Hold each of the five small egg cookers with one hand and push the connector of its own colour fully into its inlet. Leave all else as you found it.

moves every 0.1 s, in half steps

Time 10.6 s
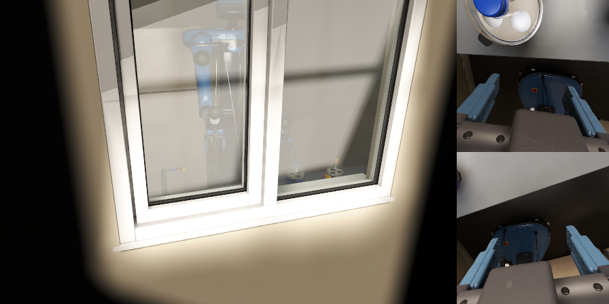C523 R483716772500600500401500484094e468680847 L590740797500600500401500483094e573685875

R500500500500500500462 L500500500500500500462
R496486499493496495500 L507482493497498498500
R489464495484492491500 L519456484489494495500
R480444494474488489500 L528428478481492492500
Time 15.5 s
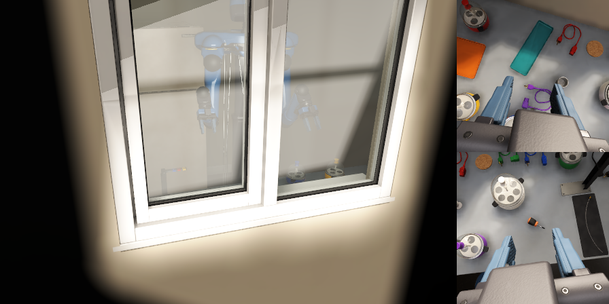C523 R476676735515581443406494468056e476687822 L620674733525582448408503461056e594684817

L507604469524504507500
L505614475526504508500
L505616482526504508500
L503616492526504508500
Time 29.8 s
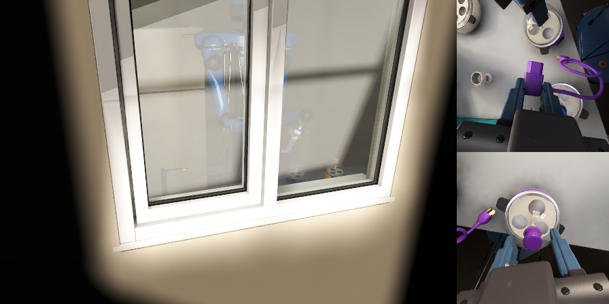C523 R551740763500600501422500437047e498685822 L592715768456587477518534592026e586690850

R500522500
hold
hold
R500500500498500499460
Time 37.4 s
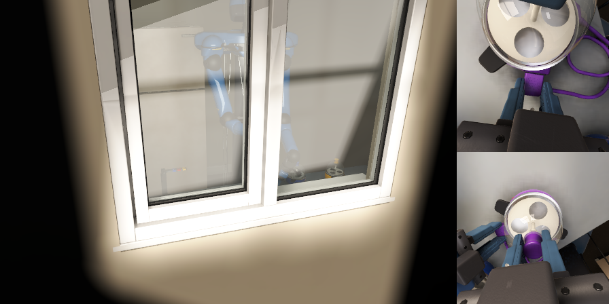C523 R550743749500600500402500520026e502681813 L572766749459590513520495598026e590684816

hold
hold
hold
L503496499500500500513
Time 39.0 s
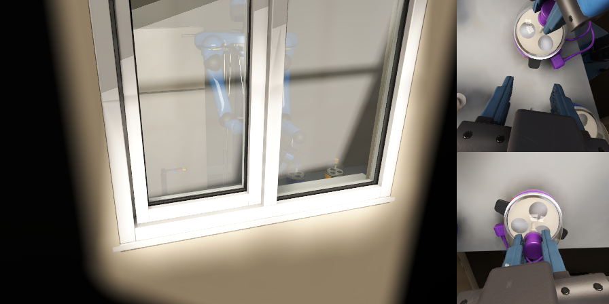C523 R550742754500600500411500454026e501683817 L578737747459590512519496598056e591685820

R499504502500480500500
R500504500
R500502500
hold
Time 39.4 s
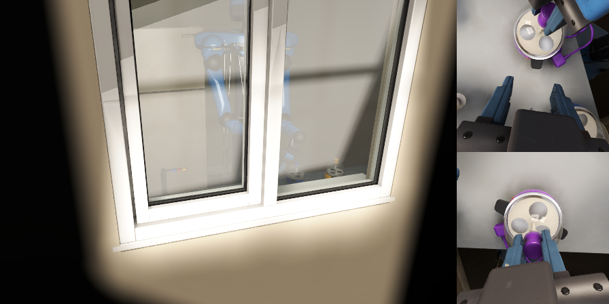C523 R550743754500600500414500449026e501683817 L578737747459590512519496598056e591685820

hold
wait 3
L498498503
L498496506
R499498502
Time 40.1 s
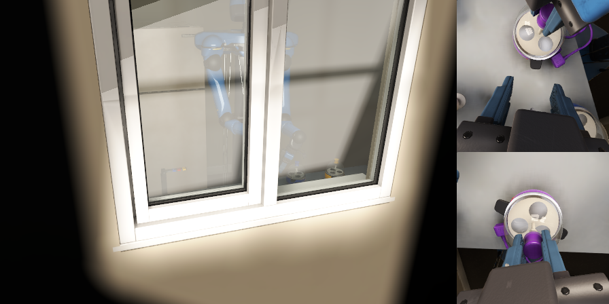C523 R550743754500600500414500449026e501683817 L577737748459590512519496598056e591685820

hold
hold
hold
R502500501500500500521
hold
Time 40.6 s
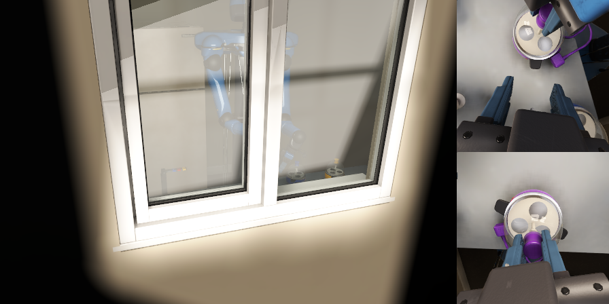C523 R550743754500600500414500449026e501683817 L577736748459590512519496598056e591686820

hold
hold
hold
hold
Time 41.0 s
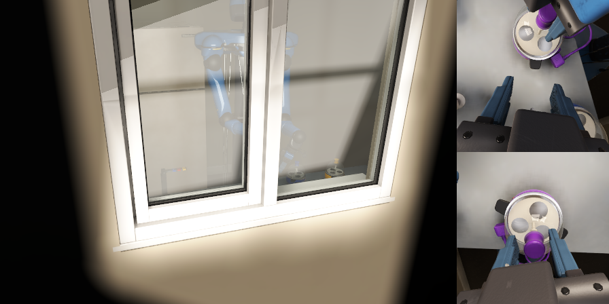C523 R550743754500600500414500449047e501683817 L577736748459590512519496598056e591686820

hold
hold
R498488499500500500509 L508498498501492498500
R500458500 L532496493509470494500
R501426498498500499500 L557492488514448490500
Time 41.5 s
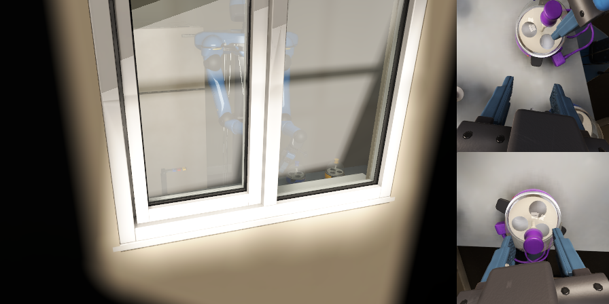C523 R550739754500600500414500449056e501683817 L580736747460591510509493599056e592685820

R502402497493500493500 L578488486518432488500
R503394495486500488500 L588488488521422488500
R504406498482500487500 L592488491522418489500
R501430498484500489500 L591488495521416490500
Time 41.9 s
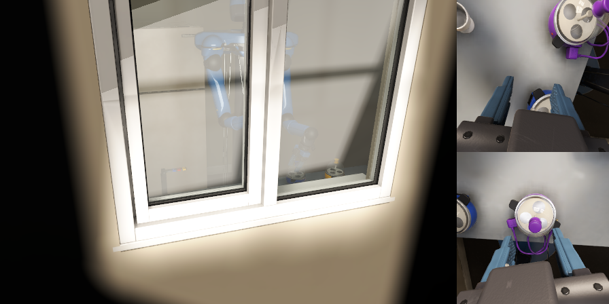C523 R551717753508599490414502449056e499684818 L599734745464593503453479586056e596685819

R500466500 L592486501520416492500
R500492500498500499500 L593486506520416492500
L594486509520416492500
L593486513519416494500
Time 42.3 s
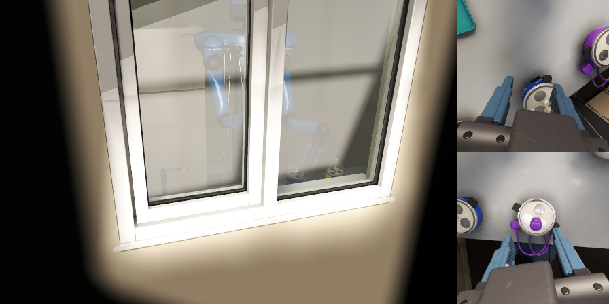C523 R551713753511599487414502449056e499684819 L620731746470595496410473536056e601684819

L593486521518416495500
L592486525518416495500
L590486528515416496500
L589486533514416497500
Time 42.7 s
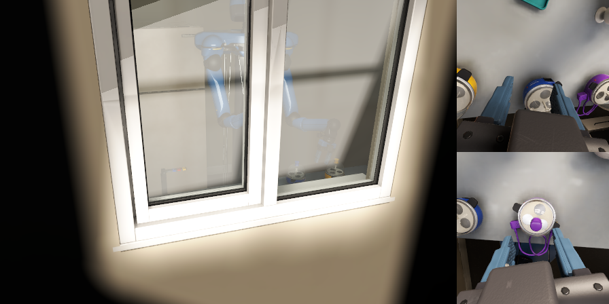C523 R551713753511599487414502449056e499684819 L640728751477597491408475470056e607683820

L586484538514416497500
L585484542514414497500
L585484547513414499500
L582484550512414501500
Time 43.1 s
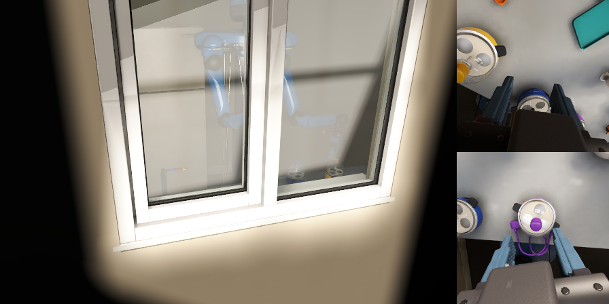C523 R551713753511599487414502449056e499684819 L659724761485598488446482418056e612683823

L579484555510414500500
L577484558510414500500
L576482562508414498500
L574482566507414500500
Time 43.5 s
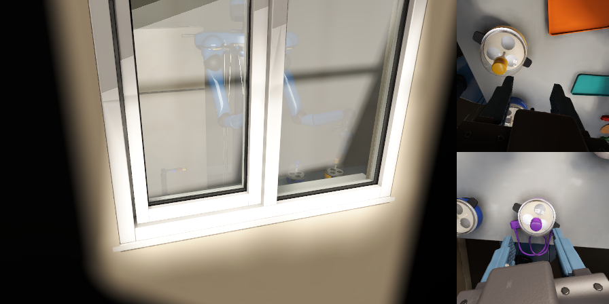C523 R551713753511599487414502449056e499684819 L677720774493599488509488401056e617682826

L569482570507416500500
L565484574506414499500
L561482577506414499500
L559482580503414499500
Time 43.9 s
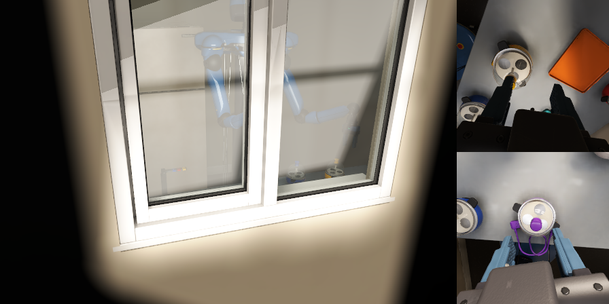C523 R551713753511599487414502449056e499684819 L691717790500599490568492427056e622681830

L555480582503414499500
L550482586503414499500
L548482589502414497500
L541482585502418497500
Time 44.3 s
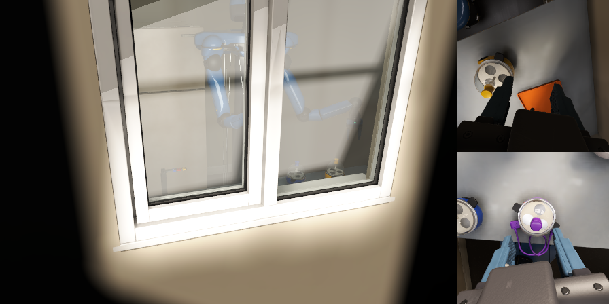C523 R551713753511599487414502449056e499684819 L703713809507600493598492484056e626680835

L532484573501430498500
L521488554499450497500
L509494528501476498500
L502498508500494500500
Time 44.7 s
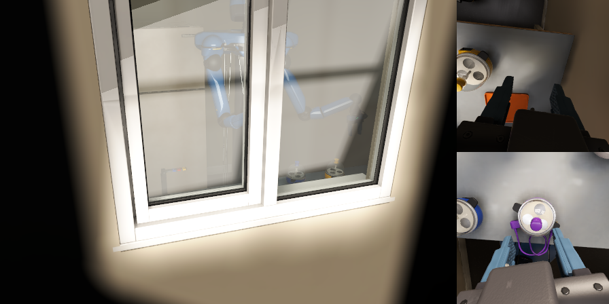C523 R551713753511599487414502449056e499684819 L708710821510599497597491523056e628679838

L498500499500500500500
hold
hold
hold
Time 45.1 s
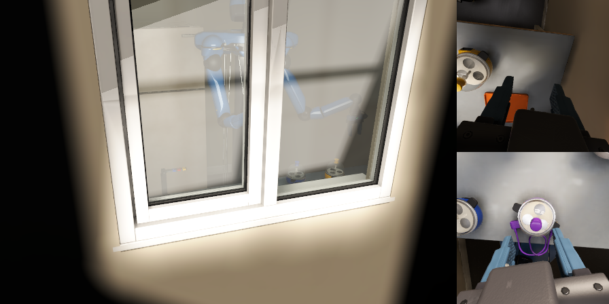C523 R551713753511599487414502449056e499684819 L707710821510599497597491523056e628679838

B501498494
B505496480
B509492465
B512489452
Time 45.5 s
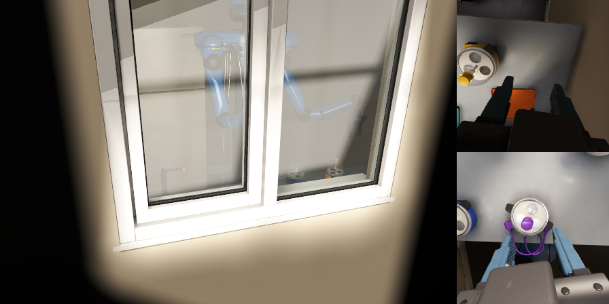C523 R543713751509599486411502454056e494684819 L704711810509599496598492517056e625679831

B514486441
B516485434
B516484432
L501498503 B516485433
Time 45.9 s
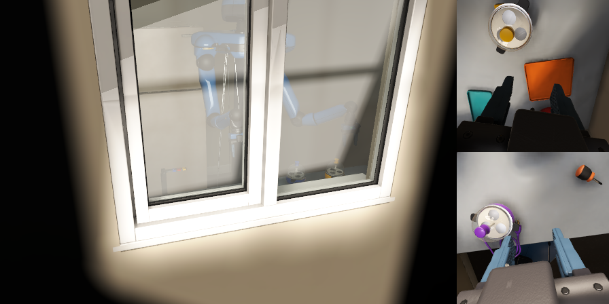C523 R513713743507599485404502472056e480684821 L682710770509599495600491498056e610679807

B514486438
B512488448
B509491460
B506495475
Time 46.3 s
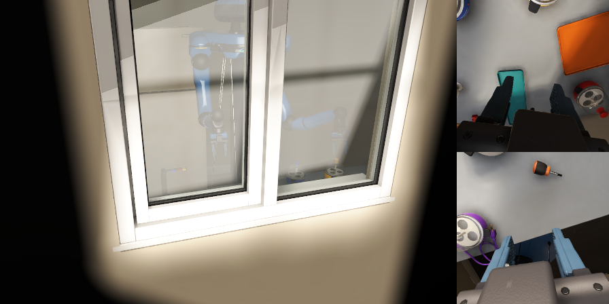C523 R488713743505599484401503488056e468684825 L659710742508599493598491482056e594679790

B503498488
B505501491
B511505482
B518507469
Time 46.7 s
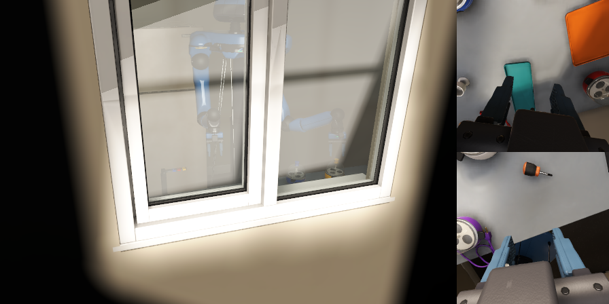C523 R484712743503598483400502492056e466684824 L654710734507599492597491477056e590679783

B525509458
B530510450
B534511444
B535512440
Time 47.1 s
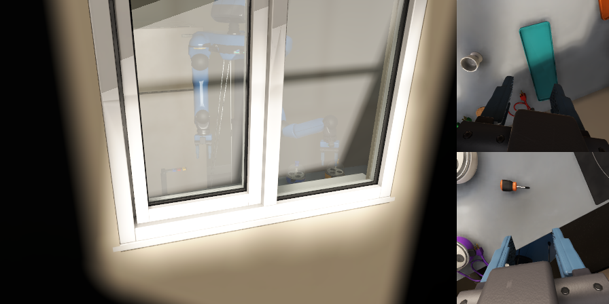C523 R466713734501599483400502507056e461684819 L633711700506599492592491463056e578679760

B535512439
B533511441
B530510447
B526509455
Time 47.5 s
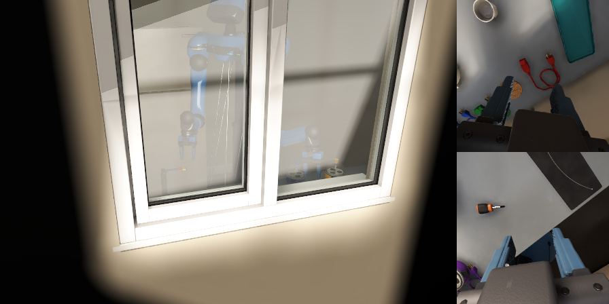C523 R444713730498599483403502525056e454684814 L603711667505599491584491447056e559679735

B521508465
B513505477
B506502489
hold
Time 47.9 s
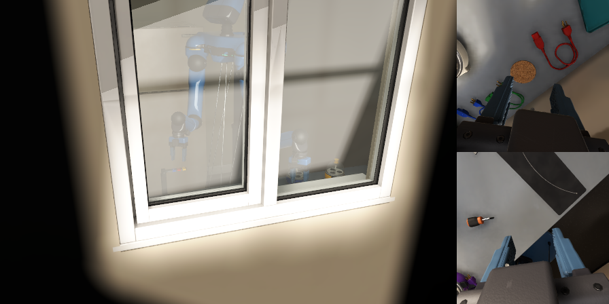C523 R434714728497599484405503532056e451684812 L587711653504599491580491441056e549679725

hold
hold
hold
hold
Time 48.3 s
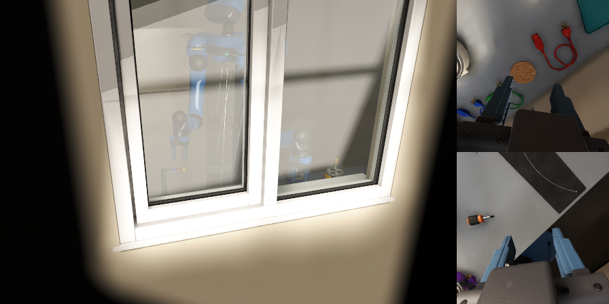C523 R435713730497599483405502532056e451684812 L588710655504599490580491441056e549679726

hold
hold
hold
hold
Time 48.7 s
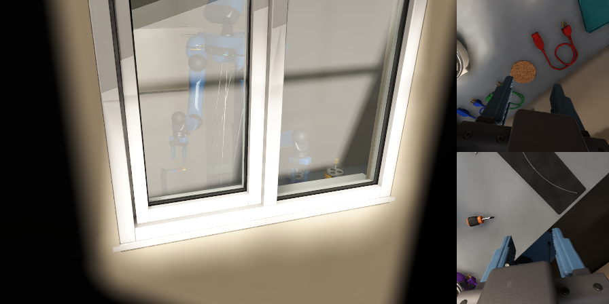C523 R434713729497599484405502532056e451684812 L588710654504599490580491441056e549679725

R502504501 L502504501
R500514500e500514500 L500514500e500514500
R498526499e500530500 L498526499e500530500
R498536499e498540499 L498536499e500540500
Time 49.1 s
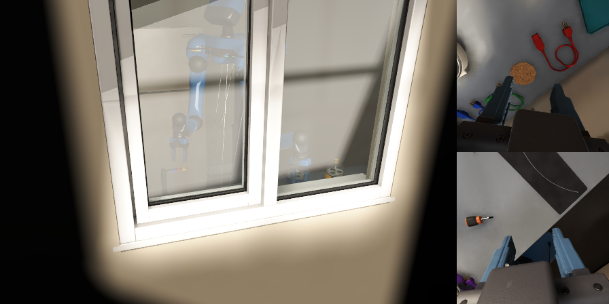C523 R434716729497599483405502532056e451687812 L588714654504599490580491441056e549683726

R500544500e500542500 L500544500e499542502
R500550500e501542503 L500550500e498542503
R502550501e501542503 L500548500e499542502
R501544503e501542503 L500542500e500542500
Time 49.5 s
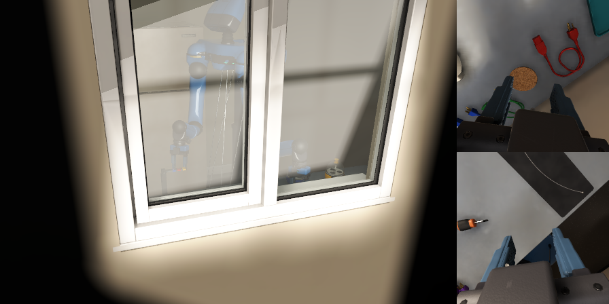C523 R434727729497599483405502532056e451697813 L588724654504599490580491441056e549692726

R500540500e500542500 L500540500e500542500
R498538499e500540500 L500540500e500542500
R500540500e500540500 L500540500e500540500
R500538500e500540500 L500538500e500540500
